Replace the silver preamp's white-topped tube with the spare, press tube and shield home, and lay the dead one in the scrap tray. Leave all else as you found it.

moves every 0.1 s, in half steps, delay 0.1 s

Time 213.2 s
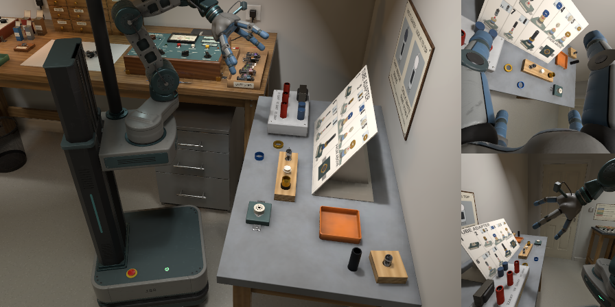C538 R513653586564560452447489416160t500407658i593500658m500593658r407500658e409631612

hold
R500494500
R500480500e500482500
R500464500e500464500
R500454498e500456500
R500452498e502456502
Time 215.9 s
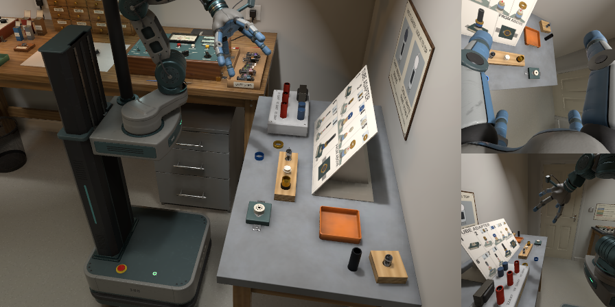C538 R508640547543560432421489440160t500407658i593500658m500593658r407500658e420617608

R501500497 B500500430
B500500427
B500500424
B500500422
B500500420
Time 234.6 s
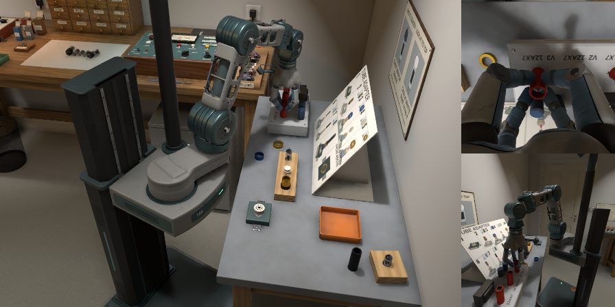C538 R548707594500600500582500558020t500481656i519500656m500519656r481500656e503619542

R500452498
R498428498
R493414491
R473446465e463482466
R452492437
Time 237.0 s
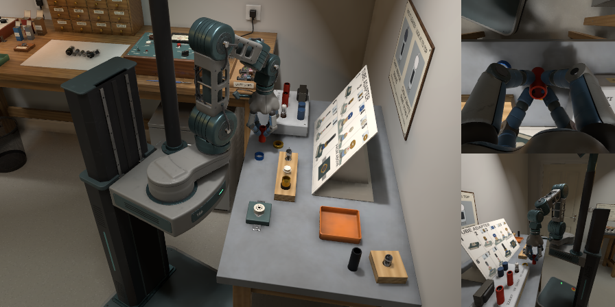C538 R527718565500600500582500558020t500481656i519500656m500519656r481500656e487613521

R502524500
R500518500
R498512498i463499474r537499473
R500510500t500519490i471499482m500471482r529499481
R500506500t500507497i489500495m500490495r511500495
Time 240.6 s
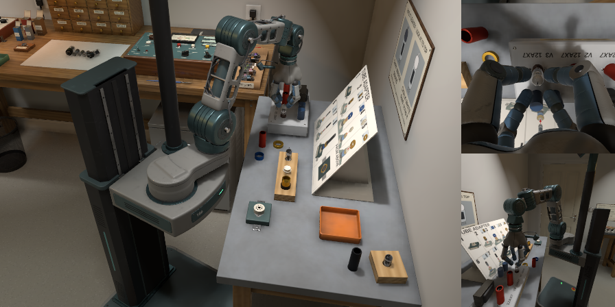C538 R548707594500600500582500558029t500475656i523500656m500524656r477500656e503619542

R500516498t500498501i503500502m500503502r496500502
Rr493500503
hold
Rt500505500i495500500m500496500r505500500
Rt500511500i488500500m500488500r512500500
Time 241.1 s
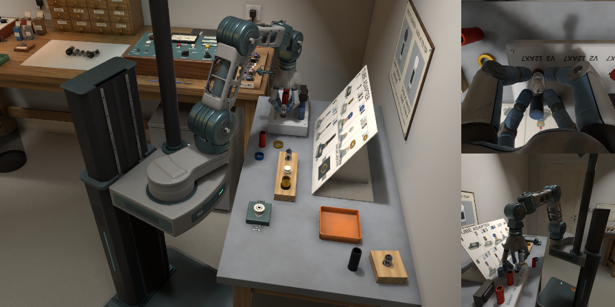C538 R548710594500600500582500558033t500474657i525500658m500526658r474500658e504620542

Rt500512500
Rt500505498i490500496m500491496r509500496
Rt500512493i480500488m500480488r520500488
Rt500515490i474500483m500475484r526500483
Rt500516491m500475485
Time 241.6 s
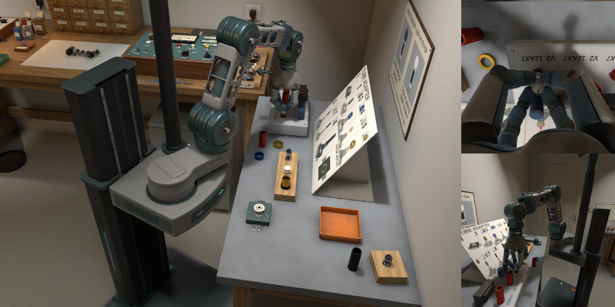C538 R548710594500600500582500558014t500483656i516500657m500517656r483500657e504620543

Ri475500484m500475485r526500484
Ri474500483m500475484r527500483
Rt500516491i473500483m500474484
Ri473500482m500473483r528500482
Rt500517490i472500481
Ri471500481m500472482r529500481
R500496500m500472481r530500480
R500494500t500518490i470500480m500471481
Rt500518489i470500479m500470480r531500479
Rt500520488i468500477m500469478r533500477
Rt500521487i467500476m500467477r534500476
hold
R500490500
R500480500
R498468500
R498458500e484494496
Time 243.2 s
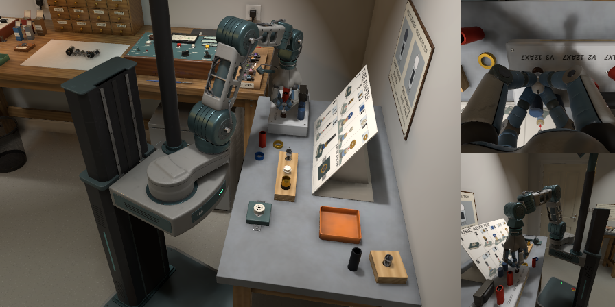C538 R548707594500600500582500558013t500484655i516500656m500516656r484500656e503619542

R501442488500500498500
R503424470503500492500
R510432441507500487500
R513462411512500483500
R517486393512500481500
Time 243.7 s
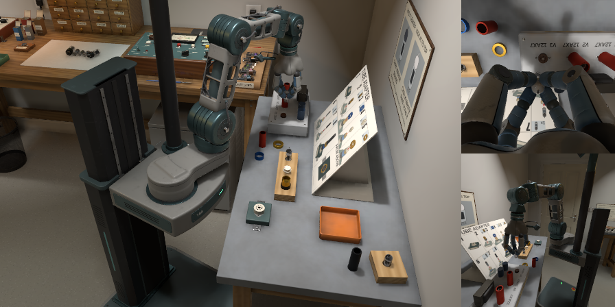C538 R550691582509599506581489557013t500484655i516500656m500516656r484500656e494614528

R519494387512502479500
R517496387510502481500
R517498387506502484500
R519500389501502488500
R519502391499502490500
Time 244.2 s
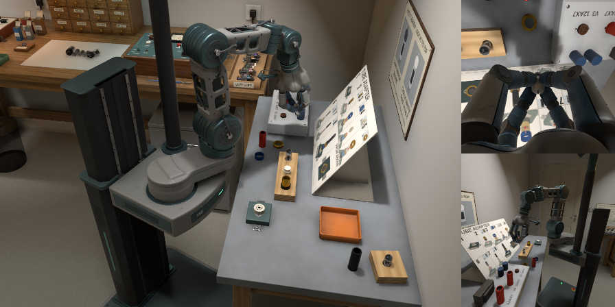C538 R555690555525596514579472555013t500484655i516500656m500516656r484500656e479614505

R519504389497502492500
R521506390494502495500
R521508392492502497500
R521508392492504497500
R519510391490504497500
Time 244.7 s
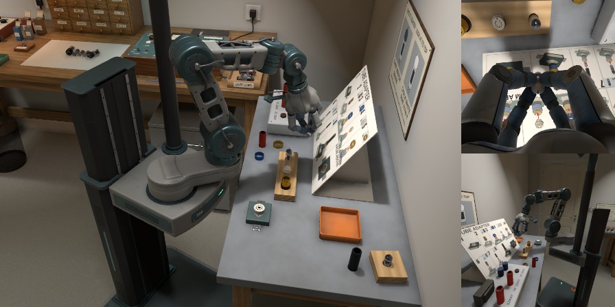C538 R561692522531595509578469555013t500484655i516500656m500516656r484500656e473616497

R519512391490504499500e503498492
R521514392490504499500e509496495
R521516392490504497500t500520488r534499475
R519518391490502497500
R519518391490502497500
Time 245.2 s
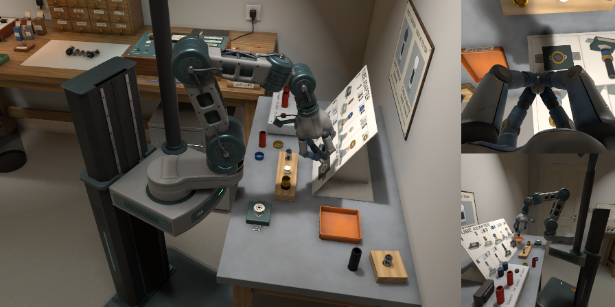C538 R566695496533595501579472555013t500484655i516500656m500516656r484500656e476615493

R519520395490504497500
R518520397492504495500
R517516411492502495500
R513512435494502497500
R508506463
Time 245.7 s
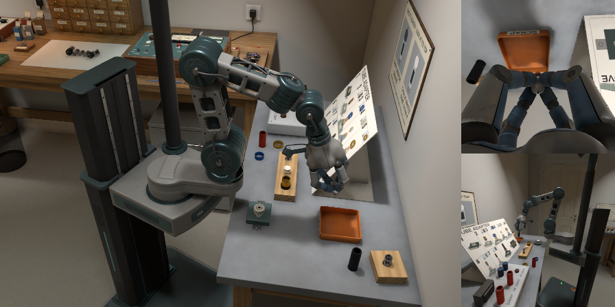C538 R571701468535593494579474555013t500484655i516500656m500516656r484500656e483613487

R502502484498502500500
hold
R500500502
hold
hold
